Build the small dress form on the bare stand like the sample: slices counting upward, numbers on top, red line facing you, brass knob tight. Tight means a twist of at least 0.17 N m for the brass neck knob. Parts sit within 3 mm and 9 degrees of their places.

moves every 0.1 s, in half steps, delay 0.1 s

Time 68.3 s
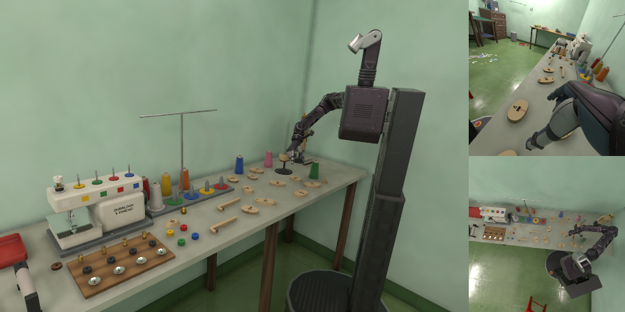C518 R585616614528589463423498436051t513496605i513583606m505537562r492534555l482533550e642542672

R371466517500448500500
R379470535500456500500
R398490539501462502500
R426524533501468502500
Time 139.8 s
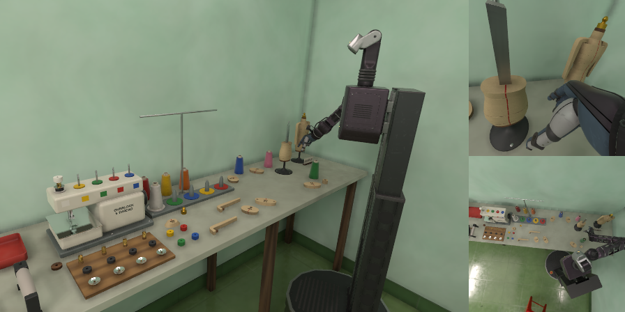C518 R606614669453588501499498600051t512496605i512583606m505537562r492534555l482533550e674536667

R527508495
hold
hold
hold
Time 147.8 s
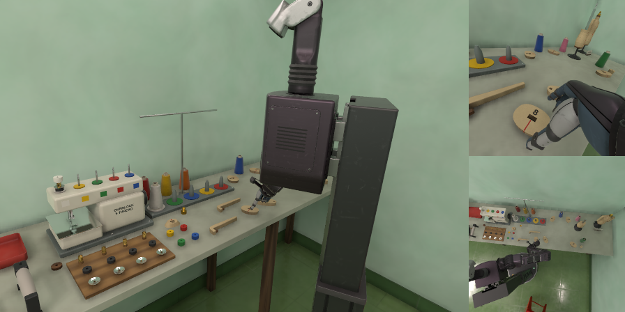C518 R526641536457589516531498595051t512496605i512583606m505537562r492534555l482533550e583559527

hold
R487524503t500505500i500498500e508530479
R478546509e514560458
R477548510t500504500i500498500e510562457
R484534506t500504500i500497500e505542469
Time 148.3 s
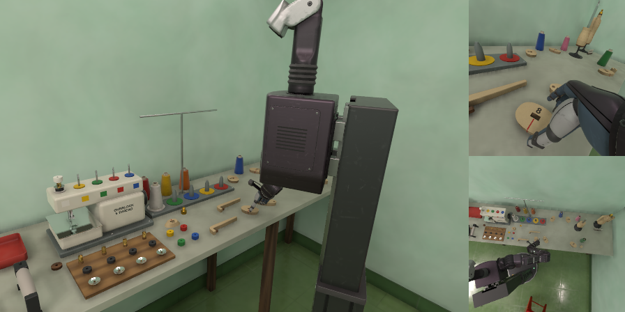C518 R524646538457589516531498595046t512500605i512581606m505537562r492534555l482533550e585568521

R491516502501500502500t500504500e504522480
Rt500504500i500498500e508512485
R499500498501500502500t500503500i500498500
R499500498501500504500t500503500e511508485
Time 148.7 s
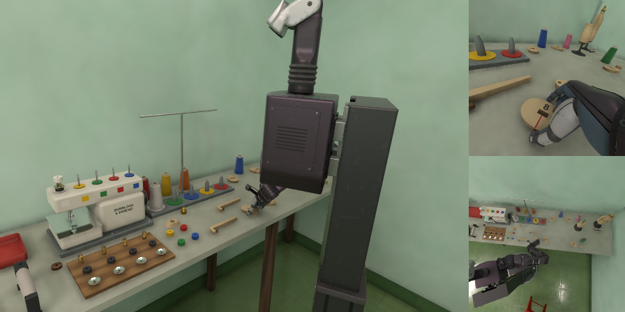C518 R522650538457589516531498595040t512504605i512578606m505537562r492534555l482533550e586571518

Rt500503500i500498500e512508484
R500500497501500504500t500503500
Rt500503500i500498500e509506486
R500500500503500503500t500503500
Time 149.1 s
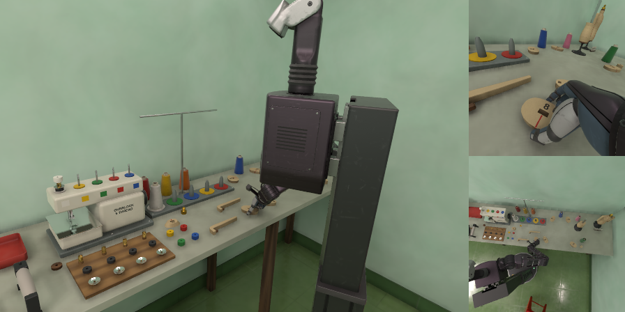C518 R522650538454587516531498595036t512507605i512576606m505537562r492534555l482533550e588572515

Rt500498500i500498500
Rt500497500
Ri500498500
hold
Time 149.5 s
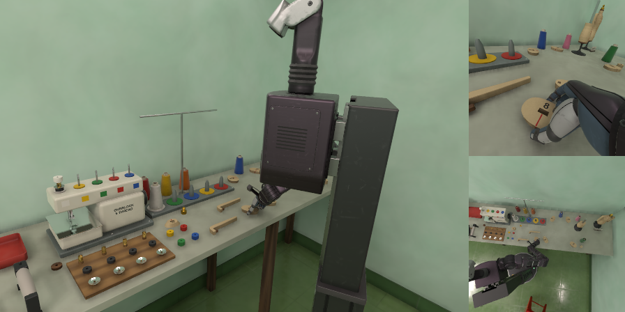C518 R522650538453587517531497595035t513507605i512574606m505537562r492534555l482533550e589573514

hold
Ri500498500
hold
hold
Ri500498500
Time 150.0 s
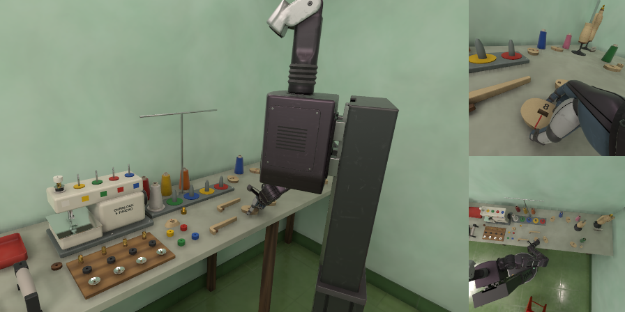C518 R522650538453587517531497595035t513506605i512571606m505537562r492534555l482533550e589573514

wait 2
Ri500497500
hold
Ri500502500
Rt500507500i500497500r500500499l500500499
Rt500513499i501490499m500500497r500500498l500500498
Rt501516499i502486498r500500497l501500498
R497486497t501514499l501501498e510498494
R497460497t501517498i501484497m500500497r500500498l501501498e522490489
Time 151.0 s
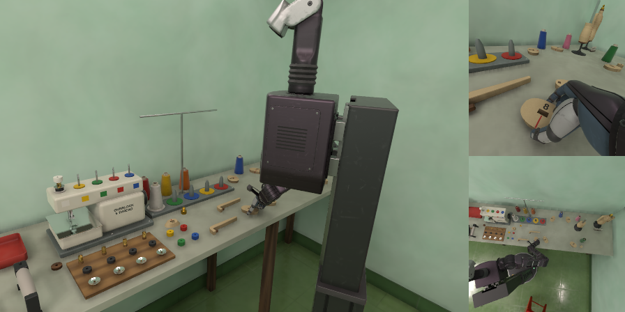C518 R522649538453587517531497595032t513508605i513569606m505537559r492534553l482533548e589573513

R491428492i501484498r500500498l500500498e532484482
R479402489499498498500i501485498m500500497r500500498l500500498e534488475
R466400485499494498500m500500497r500500498l500500498e521498482
R454420484500492497500
